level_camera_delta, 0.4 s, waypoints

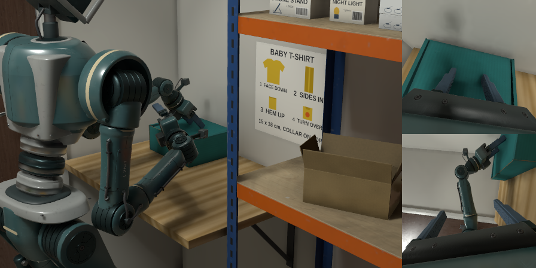R -123 547 1763, -35 -8 93, 27 95 18, 110. L -27 646 2082, 53 74 41, 61 0 -79, 59. Base. Camera 754, 0 31 95, 100 1 0

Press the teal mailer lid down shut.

R501500501500500499500 L494503496500501501501 B500500500
